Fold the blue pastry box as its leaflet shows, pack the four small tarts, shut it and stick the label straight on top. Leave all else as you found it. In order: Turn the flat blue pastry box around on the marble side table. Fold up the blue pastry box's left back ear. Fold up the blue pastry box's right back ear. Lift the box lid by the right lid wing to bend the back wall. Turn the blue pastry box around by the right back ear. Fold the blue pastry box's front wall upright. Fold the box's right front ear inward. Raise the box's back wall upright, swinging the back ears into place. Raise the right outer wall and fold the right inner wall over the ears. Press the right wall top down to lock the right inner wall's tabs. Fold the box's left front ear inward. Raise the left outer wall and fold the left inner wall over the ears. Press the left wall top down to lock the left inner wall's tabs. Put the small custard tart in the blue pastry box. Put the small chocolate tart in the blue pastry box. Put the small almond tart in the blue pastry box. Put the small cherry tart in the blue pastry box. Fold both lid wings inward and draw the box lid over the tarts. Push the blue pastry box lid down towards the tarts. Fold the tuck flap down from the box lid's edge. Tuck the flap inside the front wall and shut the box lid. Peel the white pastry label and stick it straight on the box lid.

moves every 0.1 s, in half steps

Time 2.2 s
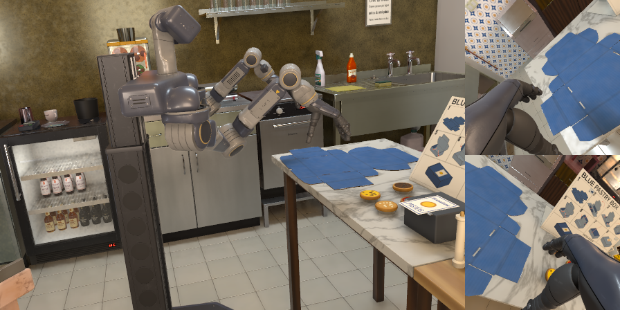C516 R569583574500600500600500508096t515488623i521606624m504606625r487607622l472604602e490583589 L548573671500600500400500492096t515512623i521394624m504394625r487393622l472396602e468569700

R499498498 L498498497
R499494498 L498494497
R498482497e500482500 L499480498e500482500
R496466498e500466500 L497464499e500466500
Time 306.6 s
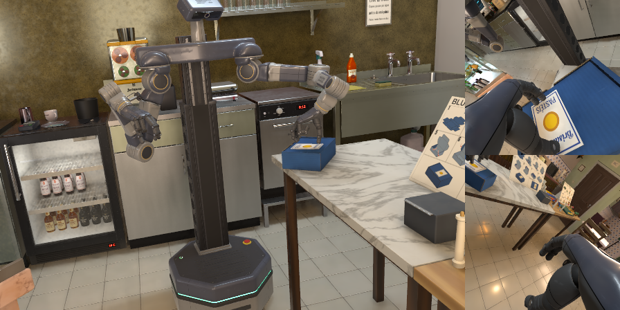C516 R416583625521597484577474442071t516504624i523589625m506590625r490540566l479539560e393607680 L567603646498600501589502455071t515496625i524410625m506410625r490460566l479461560e590547705

L500518500
L499514503498500497500
L499510503498500497500
L499510503498500497500
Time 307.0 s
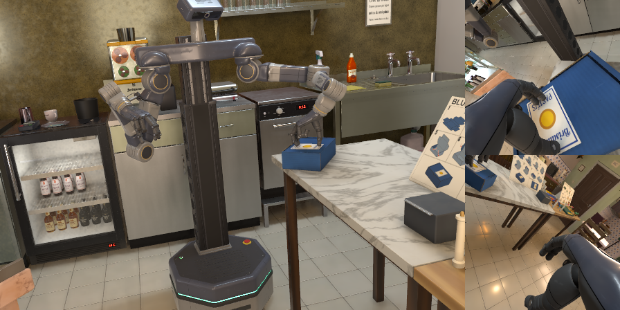C516 R416583625521597484577474442071t516504624i523589625m506590625r490540566l479539560e393607680 L567606646502600499589498455071t515497625i524410625m506410625r490460566l479461560e590548706

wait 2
Lm500500501
Lt501499500
L498502501
L498484501
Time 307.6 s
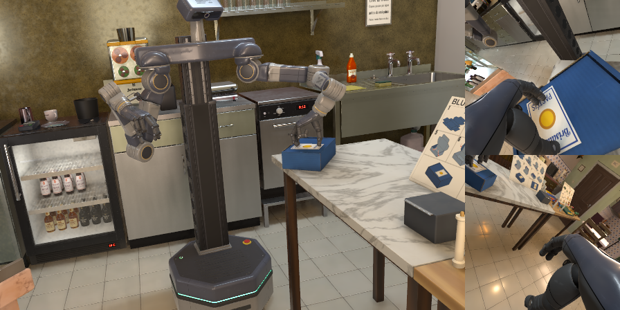C516 R416583625521597484577474442071t516504624i523589625m506590625r490540566l479539560e393607680 L567606646502600499589498455071t515496624i524410625m506410625r490460566l479461560e590548706

L499458505t501504500i500496500m500495501e504474502
L494432522t500508500i500492500m500492500e509456520
L487418537t500504500i500497500m500497500e512436533
L484412544t500509500i500492500m500492500e508438539
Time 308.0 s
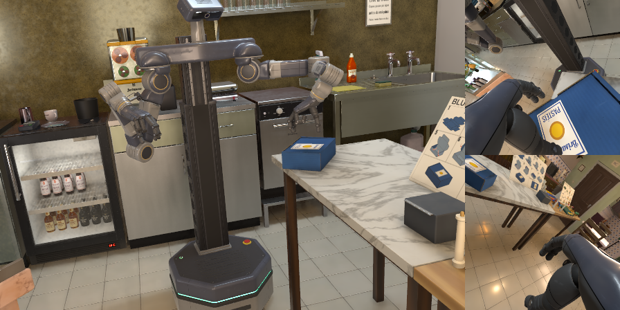C516 R416583625521597484577474442071t516504624i523589625m506590625r490540566l479539560e393608680 L565590651502600499589497455083t515502625i524404625m506404626r490460566l479461560e592539710

L485420543t500510499i500490499m500490500e505454536
L493454527e502478520
L498484508
hold
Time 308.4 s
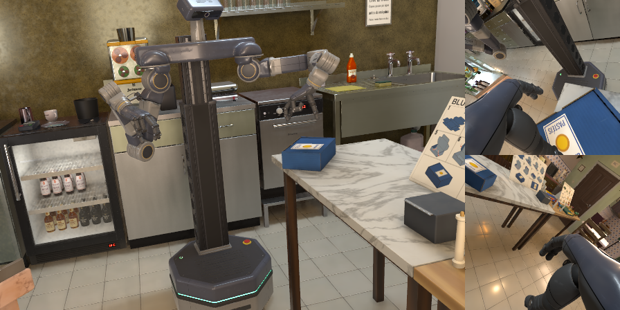C516 R416583625521597484577474442071t516504624i523589625m506590625r490540566l479539560e394607680 L564582656502600499589498455096t515512623i524394624m506394626r490460566l479461560e592532716

hold
hold
hold
hold
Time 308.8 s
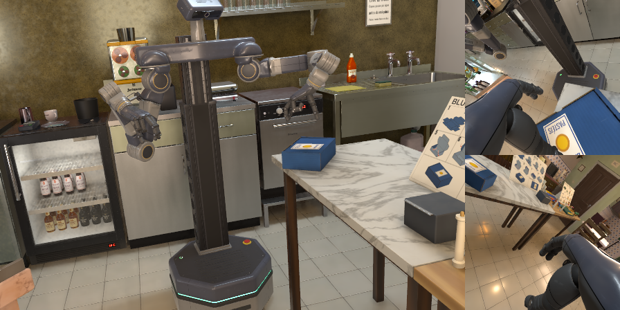C516 R416583625521597484577474442071t516504624i523589625m506590625r490540566l479539560e394607680 L564582656502600499589498455096t515512623i524394624m506394626r490460566l479461560e592533716

hold
hold
hold
hold
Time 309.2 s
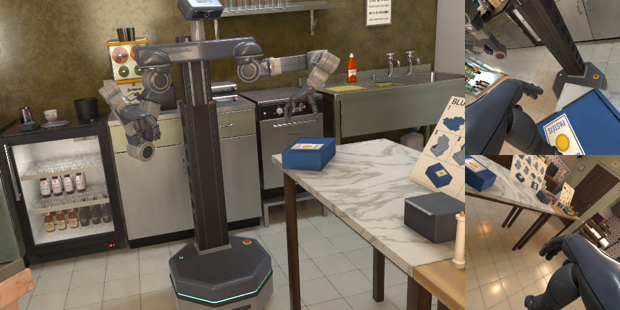C516 R416583625521597484577474442071t516504624i523589625m506590625r490540566l479539560e394607680 L564582656502600499589498455096t515512623i524394624m506394626r490460566l479461560e592533716

hold
hold
hold
hold
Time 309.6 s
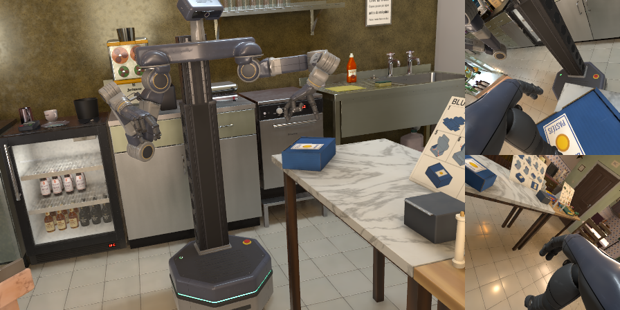C516 R416583625521597484577474442071t516504624i523589625m506590625r490540566l479539560e394607680 L564582656502600499589498455096t515512623i524394624m506394626r490460566l479461560e592533716

done
